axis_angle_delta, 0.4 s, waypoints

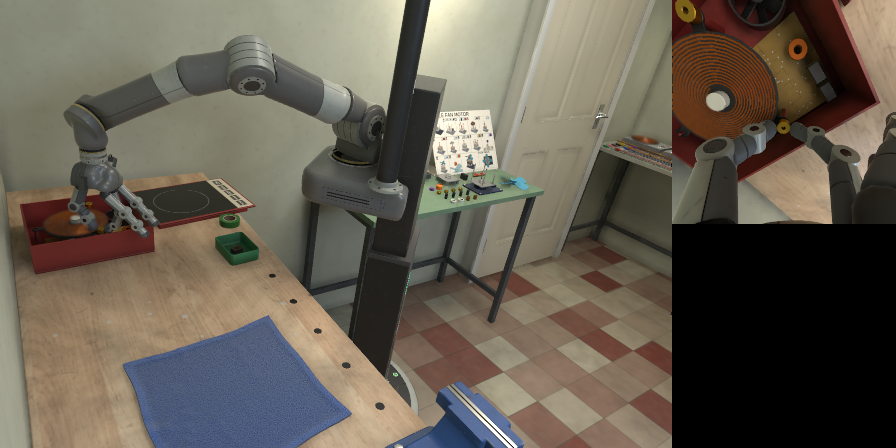R 608 380 966, 0 0 -100, -98 -18 0, 17, tips 0 -23 174, 30 126 155, 0 18 176, -30 126 155. Base. Camera -201 1317 1615, 19 -87 -46, -96 -27 12

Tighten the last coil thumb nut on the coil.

position: 0.0 0.0 0.3; rotation: 0.00 0.00 1.00 46.9; gripper: 1.8; thumb: 0.0 0.1 0.1; index: 0.0 0.0 0.0; middle: 0.0 0.2 0.2; ring: 0.0 0.0 0.0
base: 0.0 0.0 0.0
